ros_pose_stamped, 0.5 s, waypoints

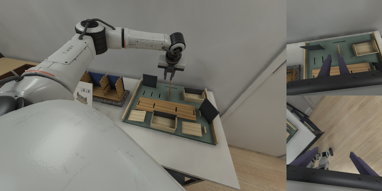R 330 -380 1121, 0 0 -100, -42 -91 0, 128. L 628 308 986, 37 21 -90, 47 -88 -1, 24. Base. Head 43 45. Camera 130 55 1363, 52 48 -71, 68 -73 0
right_pose: {position: {x: 0.3299, y: -0.3803, z: 1.1208}, orientation: {x: 0.976, y: -0.217, z: 0.000, w: 0.000}}
right_gripper: {position: 0.1280}
left_pose: {position: {x: 0.6280, y: 0.3080, z: 0.9862}, orientation: {x: -0.947, y: -0.235, z: -0.212, w: 0.057}}
left_gripper: {position: 0.0244}
base: {forward: 0.0000, left: 0.0000, turn_left: 0.000}
head: {pan: 0.751, tilt: 0.784}

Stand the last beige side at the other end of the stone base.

right_pose: {position: {x: 0.3297, y: -0.3802, z: 1.1208}, orientation: {x: 0.976, y: -0.217, z: 0.000, w: 0.000}}
left_pose: {position: {x: 0.6468, y: 0.2901, z: 0.9858}, orientation: {x: -0.943, y: -0.231, z: -0.234, w: 0.056}}
head: {pan: 0.749, tilt: 0.784}
